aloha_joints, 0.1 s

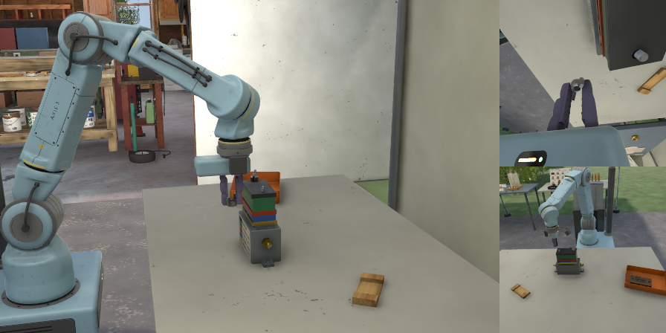R joints 5 17 -24 102 -12 73 39, 477 -183 951, 0 0 -100, 100 -2 0, 16. Torso joints 371. Camera 284 -1227 1292, 20 95 -25, 98 -21 -2
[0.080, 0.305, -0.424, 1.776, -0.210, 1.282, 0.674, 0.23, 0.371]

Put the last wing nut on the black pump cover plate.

[0.056, 0.336, -0.407, 1.628, -0.256, 1.430, 0.671, 0.12, 0.371]
